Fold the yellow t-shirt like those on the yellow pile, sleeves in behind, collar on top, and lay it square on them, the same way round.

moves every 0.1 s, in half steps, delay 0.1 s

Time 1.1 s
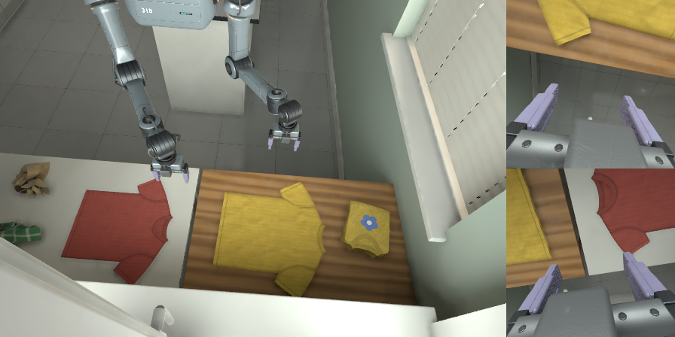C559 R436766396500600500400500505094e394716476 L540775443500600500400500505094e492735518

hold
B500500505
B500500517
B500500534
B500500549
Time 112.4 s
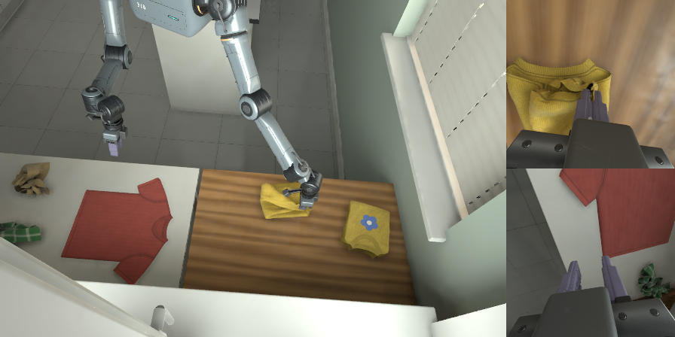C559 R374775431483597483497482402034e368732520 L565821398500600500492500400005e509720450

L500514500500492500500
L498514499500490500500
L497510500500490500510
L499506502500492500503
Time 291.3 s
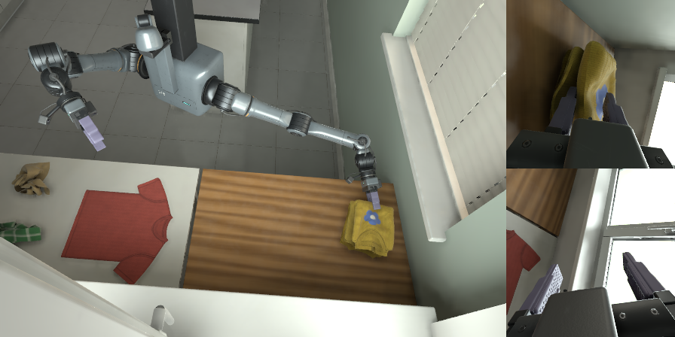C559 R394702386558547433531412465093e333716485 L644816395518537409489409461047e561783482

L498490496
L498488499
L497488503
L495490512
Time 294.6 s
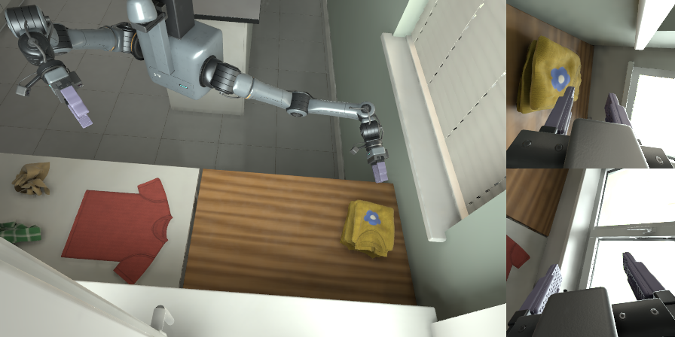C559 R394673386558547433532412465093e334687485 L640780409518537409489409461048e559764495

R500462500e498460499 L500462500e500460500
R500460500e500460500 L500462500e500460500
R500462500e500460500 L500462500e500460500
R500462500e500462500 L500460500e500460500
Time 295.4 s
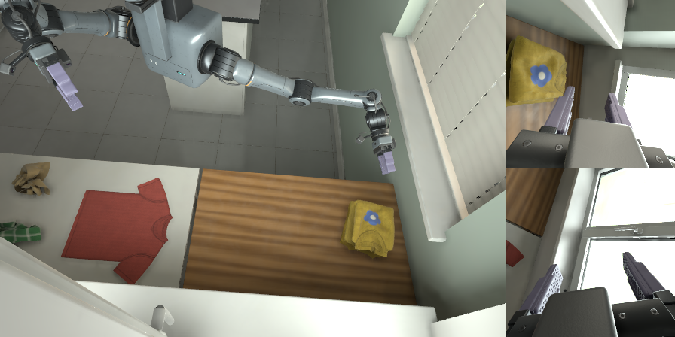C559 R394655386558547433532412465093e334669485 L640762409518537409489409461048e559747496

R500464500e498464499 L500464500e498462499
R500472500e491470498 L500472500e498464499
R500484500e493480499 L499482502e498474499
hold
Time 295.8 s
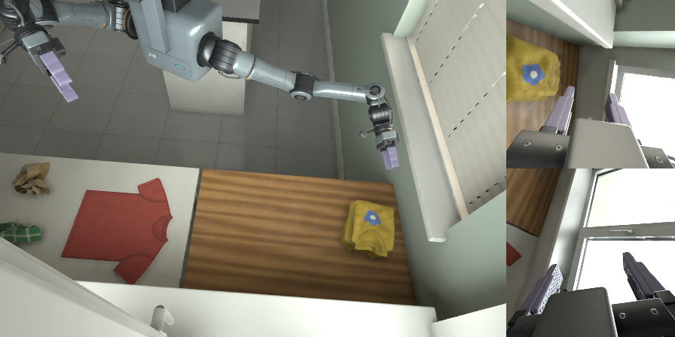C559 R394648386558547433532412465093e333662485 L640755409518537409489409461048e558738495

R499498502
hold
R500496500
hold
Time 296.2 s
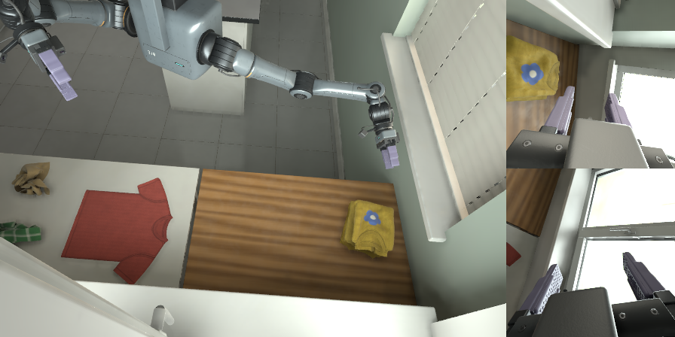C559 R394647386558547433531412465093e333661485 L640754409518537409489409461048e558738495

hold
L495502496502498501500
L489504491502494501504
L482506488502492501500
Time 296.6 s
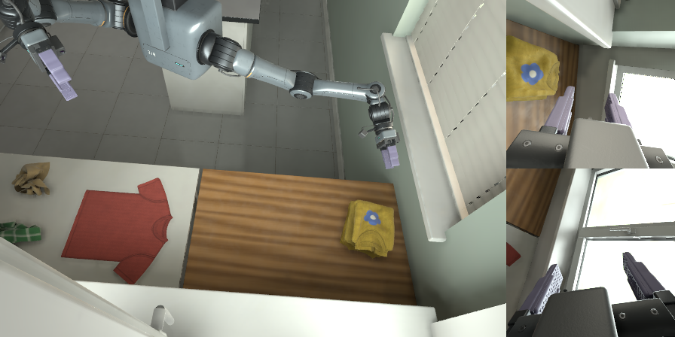C559 R394647386558547433531412465093e333661485 L640754409519537409490409461048e558738495

L476510485502490504508
L470512480502486504500
L465514476502482504511
L460516473501482506500
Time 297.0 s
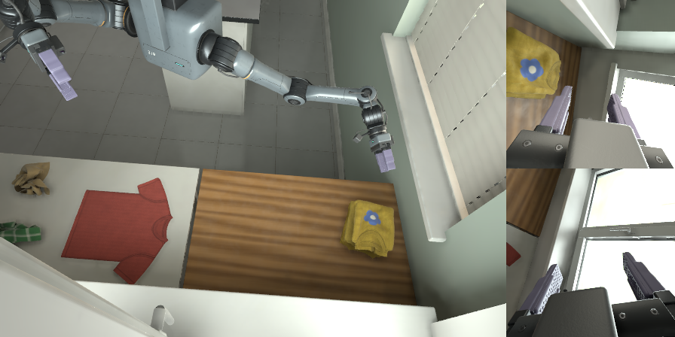C559 R394647386558547433531412465093e333661485 L635756406525539412495409459056e552748496

L459516471502482507504
L460514473502480507500
L459514474501480506505
L458516473501482506500
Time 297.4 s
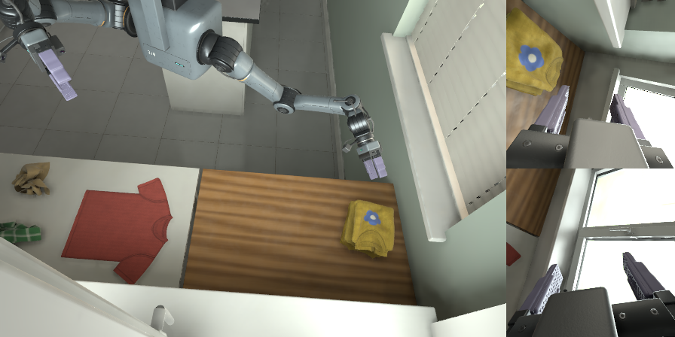C559 R394647386558547433531412465093e333661485 L626759400536542417506410457064e543760494

L458516473502482507504
L460516473503480505500
L460516473502480504504
L459516471501482506500
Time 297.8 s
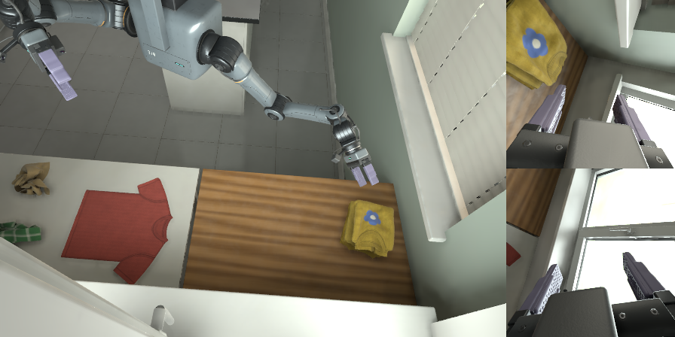C559 R394647386558547433531412465093e333661485 L617763394546545423516411458073e534768491

L459516471502482507505
L460514473502480507500
L459516474503480505504
L459516474502480504500
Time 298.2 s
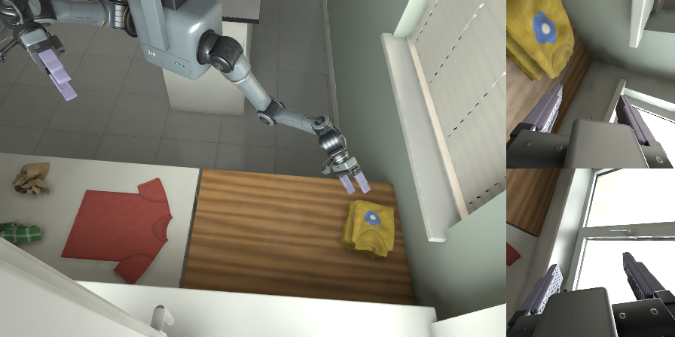C559 R394647386558547433531412465093e333661485 L608766388555548431526412460082e528773489

L460516473501482506504e501500506
L462514474502482507500
L463512475502482504500
L468512479502484504500
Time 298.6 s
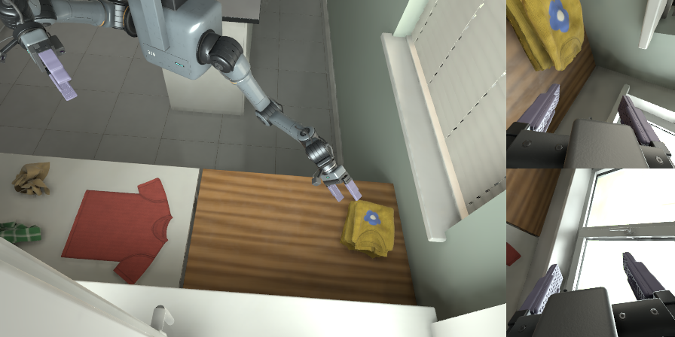C559 R394647386558547433532412465093e333661485 L599770382562552441536414463090e527774489

L473512483502488504504
L480508486500490503500
L486506491502494501500
hold
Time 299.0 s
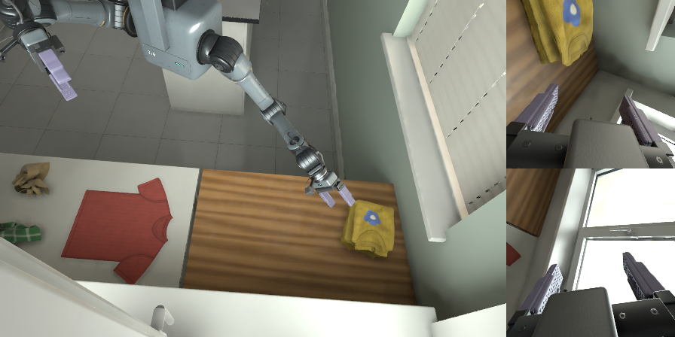C559 R394647386558547433532412465093e333661485 L593772378566554448542416466094e531771489

L498500499
hold
hold
L500500500
R500508500e501508498 L500508500e503506503
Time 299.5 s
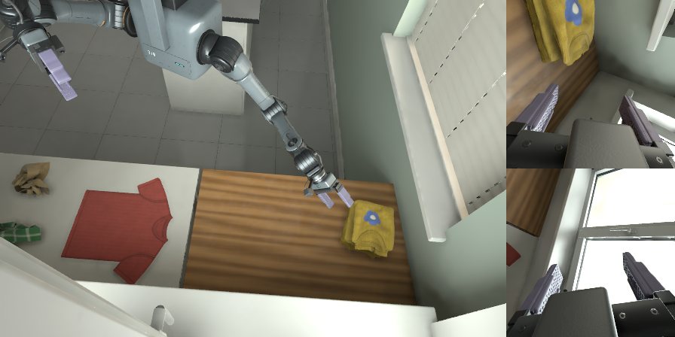C559 R394647386558547433531412465093e333661485 L592772377566555449542416466094e532770489

R500524500e501522498 L500524500e503520503
R500540500e500538500 L502538501e500536500
R500548500e496548499 L500548500e499544502
R500552500e494552498 L500554500e500542503
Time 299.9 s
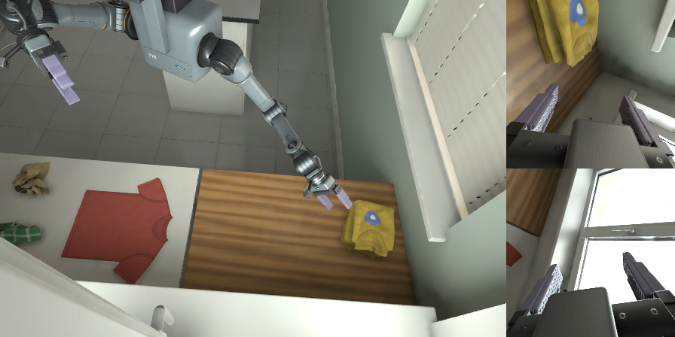C559 R394652386558547434532412465093e333665485 L592777377566555449542416466094e532774489

R500546500e497546500 L500546500e500540503
R500542500e500540500 L500540500e500542500
R500540500e502540501 L500538500e498542499
R500540500e501540498 L500540500e498542499
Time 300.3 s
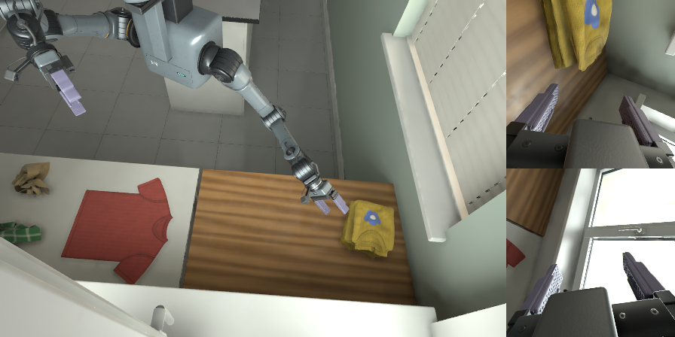C559 R394662386558547433532412465093e332676485 L592788377566554448542416466094e532783489

R500538500e503538500 L500540500e500540500
R500534500e504534501 L500534500e501540498
R500522500e509524502 L500522500e501534496
R500508500 Le500518497
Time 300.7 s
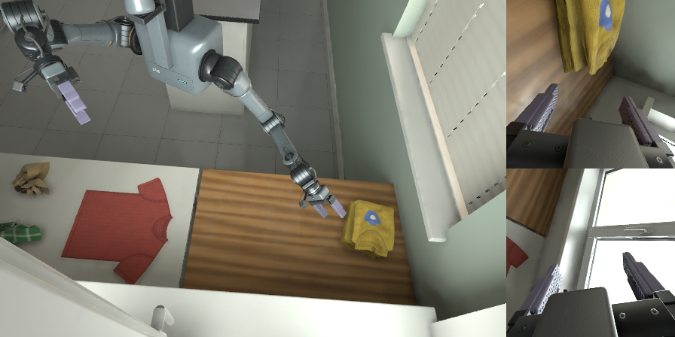C559 R394671386558547433531412465093e332684485 L592797377566555449542416466094e532793489

hold
hold
hold
hold
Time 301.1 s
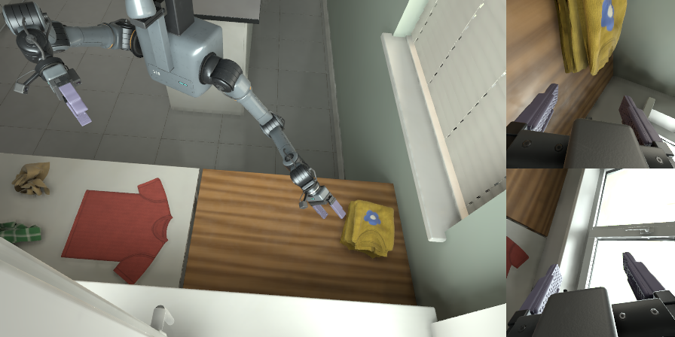C559 R394672386558547433531412465093e333686485 L592797377566554448542416466094e532795489

L507498498500498500500
L512496495498498499500
L520494491
L525494489498498499500
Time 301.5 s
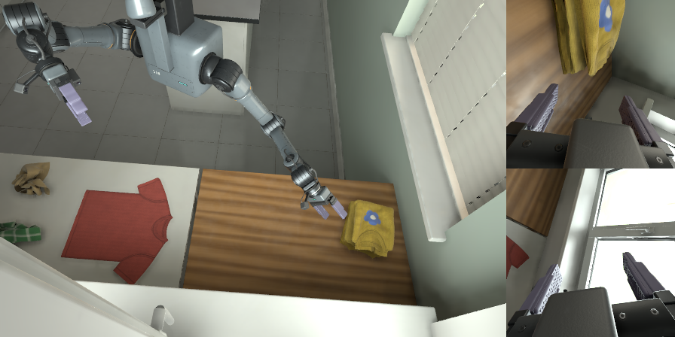C559 R394672386558547433531412465093e333686485 L594797376567554449542416466094e533794488

L533492485497496497500
L538488482495496496500
L542488480495496496500
L545488480498496496500e521478478
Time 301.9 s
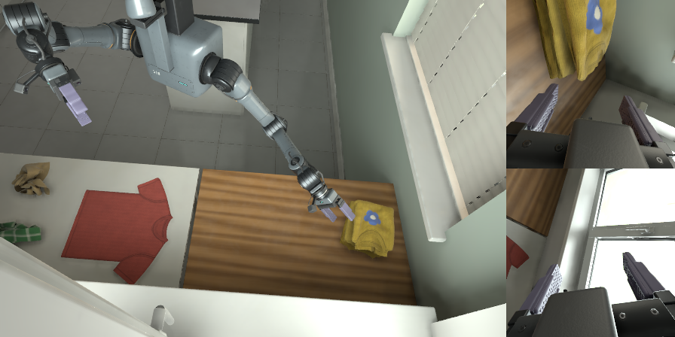C559 R394672386558547433531412465093e333686485 L601795373569551449541414470094e535792484

L546490481498496496500
L546490481497496495500
L544492481495496496500
L541494482495496496500
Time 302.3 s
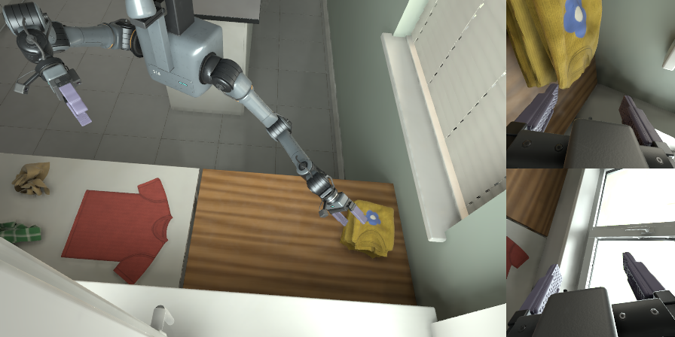C559 R394672386558547433531412465093e333686485 L612793369572548450539412473094e539788479

L541496485497496495500e515478481
L541496485497496495500e515476481
L541498485497496497500e512478479
L540500483497498497500
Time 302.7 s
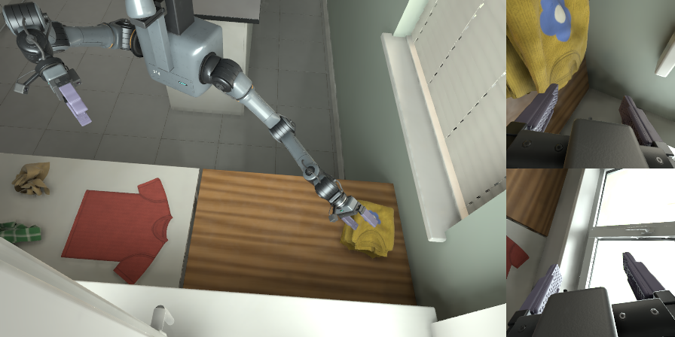C559 R394672386558547433531412465093e333686485 L621792365575544451537410476094e542783474

L541500485
L543502486500498497500
L543502486
L541504485498498499500
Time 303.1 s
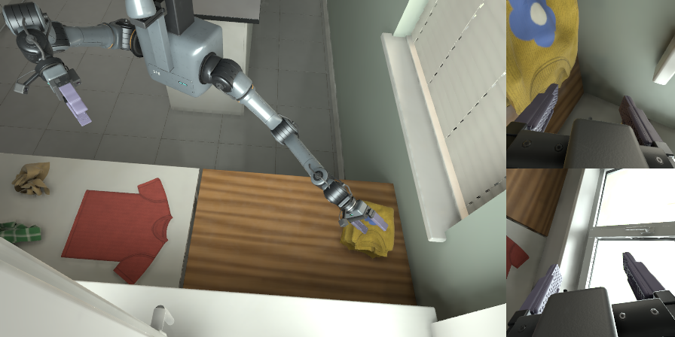C559 R394672386558547433531412465093e333686485 L630792362577542452536409478094e543779467

L539504488498498499500
L534504489500498497500
L529504490500498497500
L523506491497498497500
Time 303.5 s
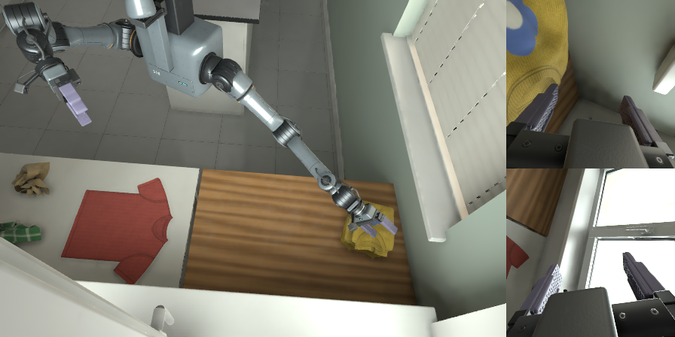C559 R394672386558547433531412465093e333686485 L638793359578541453535409479094e545773461

L515506494
L507506498
L503508500
L500510500
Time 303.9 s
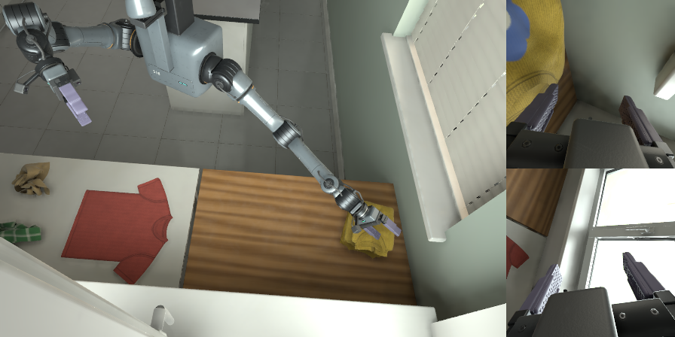C559 R394672386558547433531412465093e333686485 L641794358579540453534408480094e544770457

L500512500e503498503
L500516500
L500516500
L499518502
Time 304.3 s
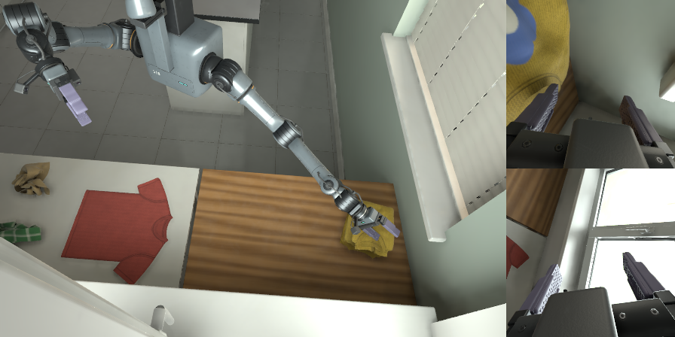C559 R394672386558547433531412465093e333686485 L641797358579539453534408480094e545770457

L500520500
L500522500
L500520500
L500520500
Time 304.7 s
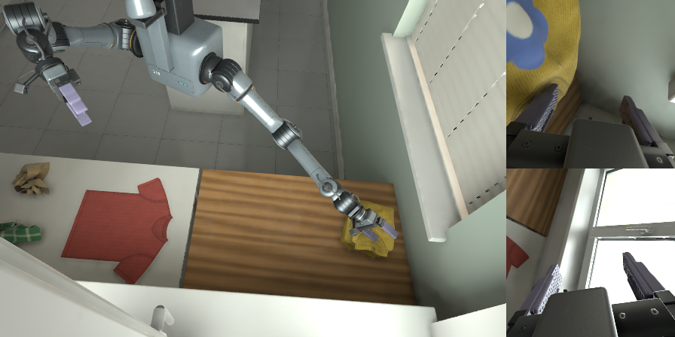C559 R394672386558547433531412465093e333686485 L641801358579539453534408480094e544771456

L500518500
L498514499
L500512500
L500508500
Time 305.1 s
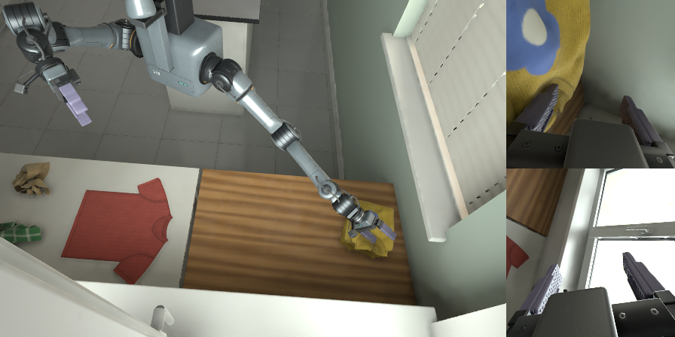C559 R394672386558547433531412465093e333686485 L641805358579539453534408480094e543771454

L499504502
hold
L500502500
hold
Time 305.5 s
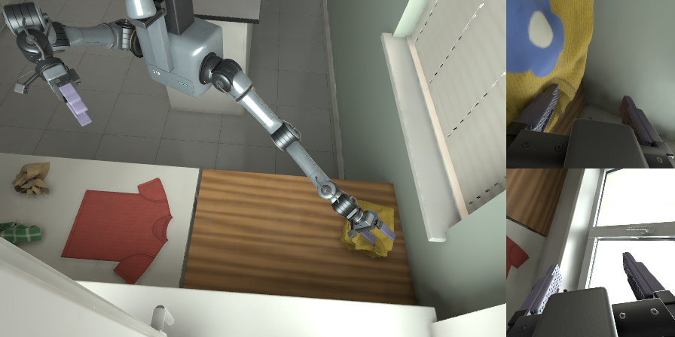C559 R394672386558547433531412465093e333686485 L641806358579540453534408480094e542771454

hold
hold
L500496500
L500488500
L500482500
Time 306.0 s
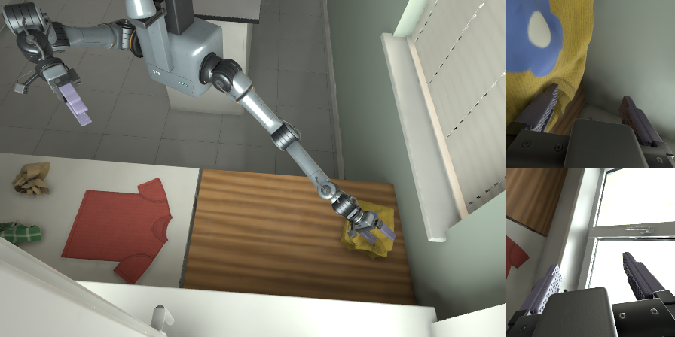C559 R394672386558547433531412465093e333686485 L641805358579540453534408480094e542771454

L500478500
L500474500
L500470500
L500470500e510494510
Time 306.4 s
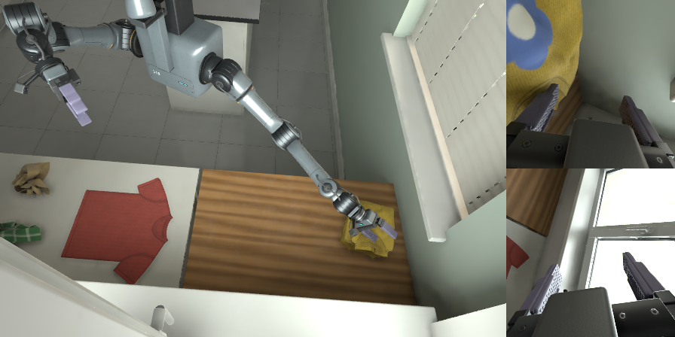C559 R394672386558547433531412465093e333686485 L641801358579540453534408480094e543771456

L500474500
L499476502
L492482504
L474484510
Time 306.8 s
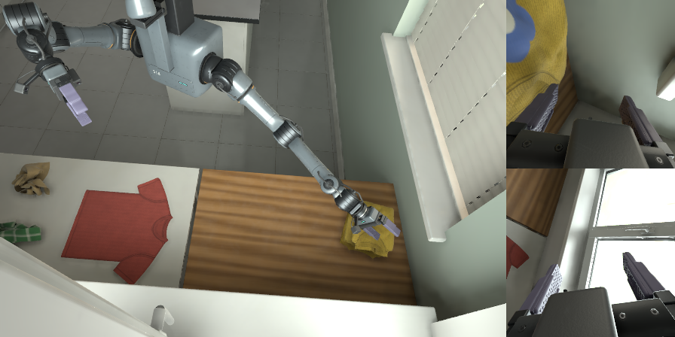C559 R394672386558547433531412465093e333686485 L641794358579539453534408480094e545770457

L456486519501500498500
L442488527
L431488531e493540562
L424490533498500499500e495534563
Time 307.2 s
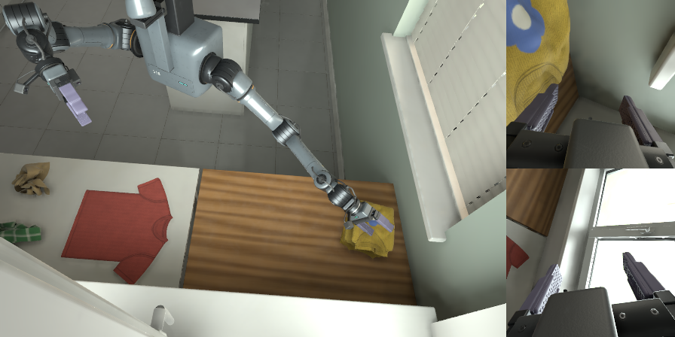C559 R394672386558547433531412465093e333686485 L632791361579539453534408480094e544777466

L425492532e493528556
L433496528e493522546
R500500500 L440500523e495516537
L445502520502502501500e496512533
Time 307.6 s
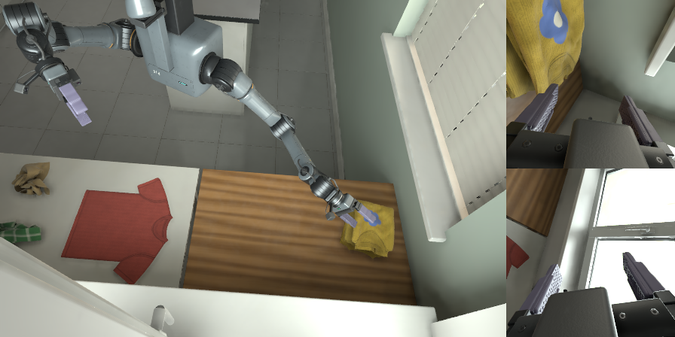C559 R394672386558547433532412465093e333686485 L616789369579539453533408480094e543784478

L449502518
L452504518500502500500
L453506516500502500500
L453506516502502501500
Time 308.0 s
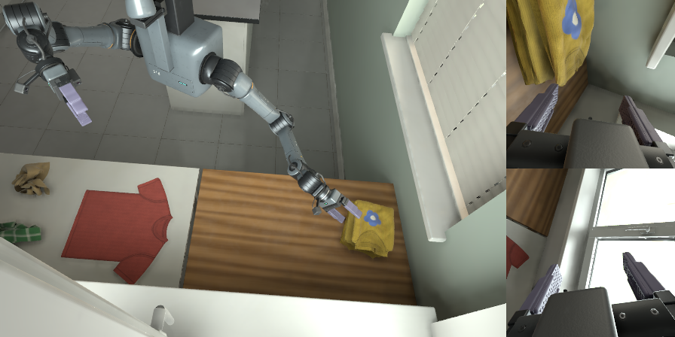C559 R394672386558547433531412465093e333686485 L605790373578539452533408479094e542786485

L456506516e507496524
L464508512500502500500e509492520
L471508510500502500500e506494515
L478508508e502496510
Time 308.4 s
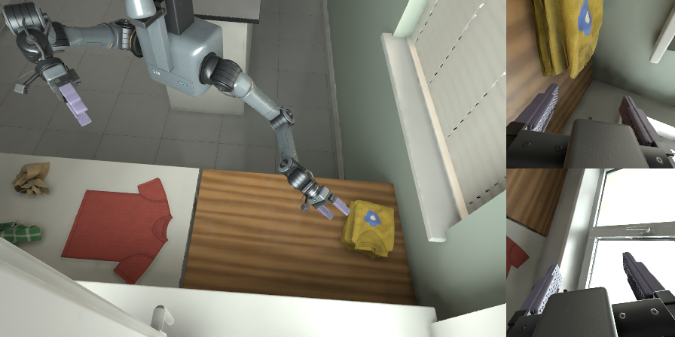C559 R394672386558547433531412465093e333686485 L595791376577540451533408478094e543785490

L485506503e503498505
L493504502e503498503
Le502500501
hold
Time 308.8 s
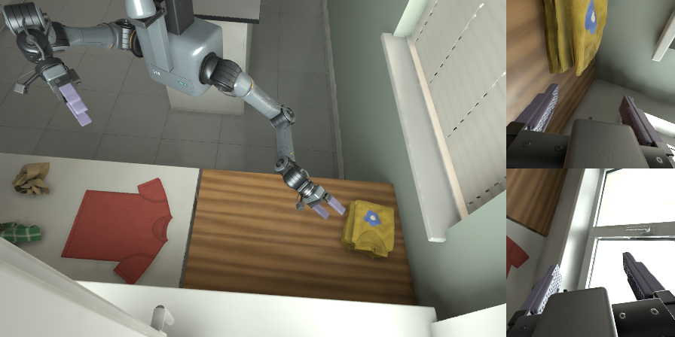C559 R394672386558547433531412465093e333686485 L592793377577540451534408478094e543785492

hold
L503504500
L507510498500498500495
L511518499498496499500
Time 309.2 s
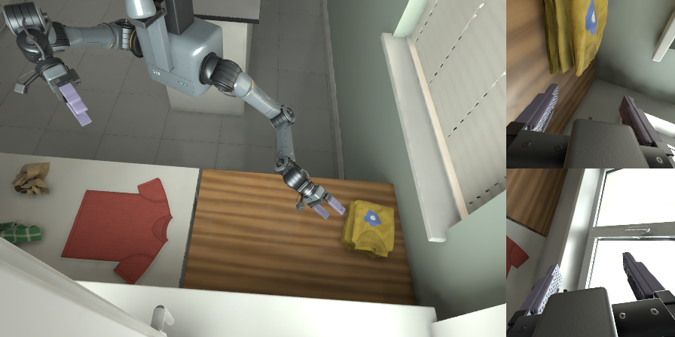C559 R394672386558547433531412465093e333686485 L592793377577540451534408478094e543785492

L513524500500496497489
L517530501498494496500
L518532500498492496495e509488489
L520532498498492496500e509488486
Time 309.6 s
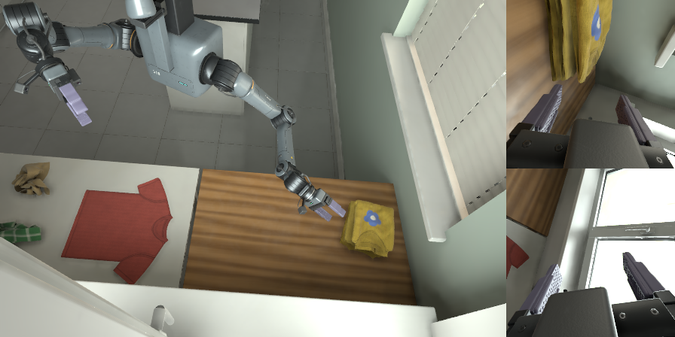C559 R394672386558547433532412465093e333686485 L595799377580538453532407481078e544784491

L523532498498492496495e504494485
L523530498498494496500e500498484
L523526501497494497495e497500485
L523524501498492499500e498500483
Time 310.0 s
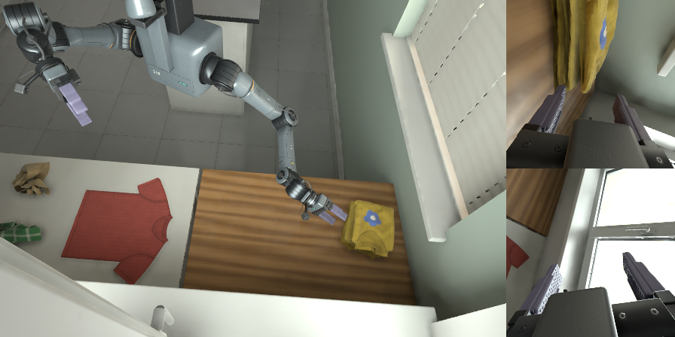C559 R394672386558547433532412465093e333686485 L600806377584535457530406484068e545783487

L523522498500492497494
L523518498498492496500
L524516499498492496495
L524512499498494496500
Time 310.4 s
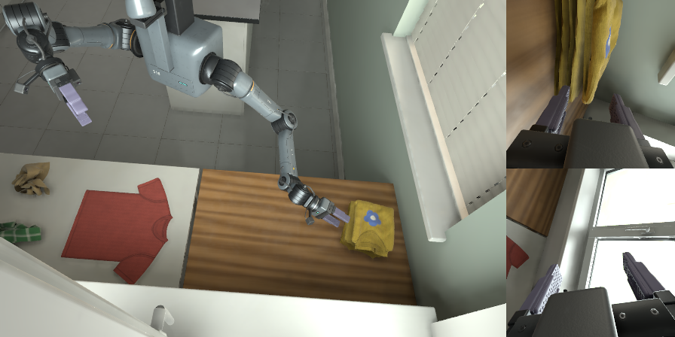C559 R394672386558547433531412465093e333686485 L605810377587532462529405487057e545783483

L524508499498494496500
L524504499498494499500
L525502498
L527500496
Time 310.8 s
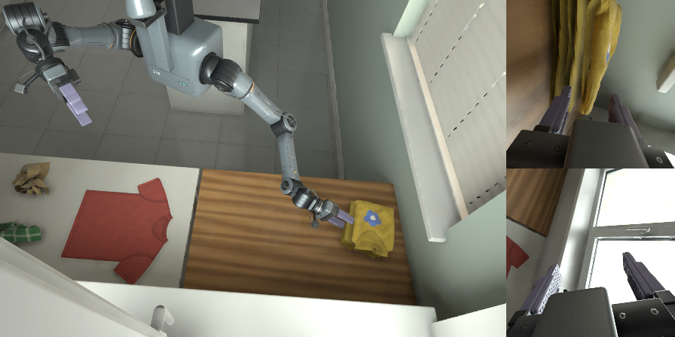C559 R394672386558547433531412465093e333686485 L611812376589530466528405489057e544783479

L527502496
L526500493e503494490
L526500490
L529500490
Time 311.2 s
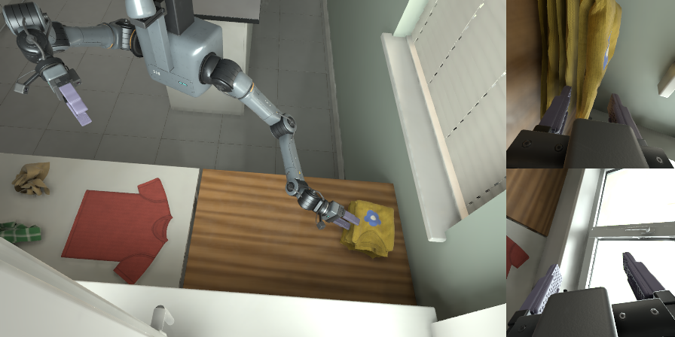C559 R394672386558547433532412465093e333686485 L617812375589530466528405489057e543783477

L528500492
L525500492
L521500494
L515500494
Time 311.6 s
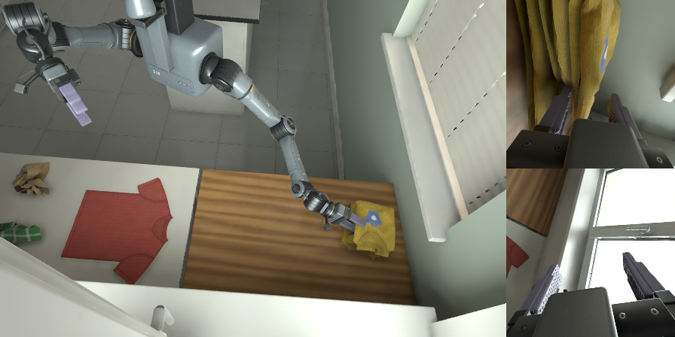C559 R394672386558547433531412465093e333686485 L622812373589530466528405489057e543782474

L511500496
L507500498
hold
hold
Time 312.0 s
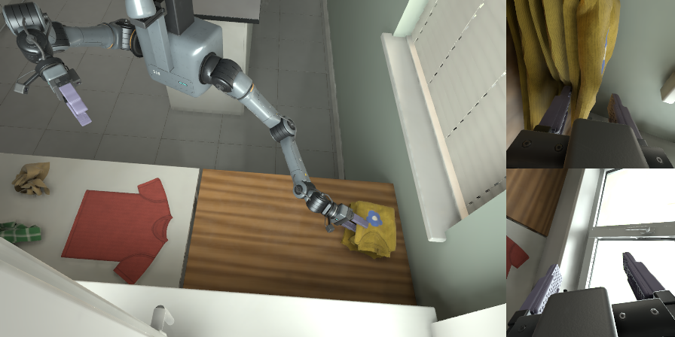C559 R394672386558547433531412465093e333686485 L624812372589530466528405489057e543781472

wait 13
L500500500500500500490
L502500501500500497500
L500500503500498497481
L499504502
L497508500500500500472
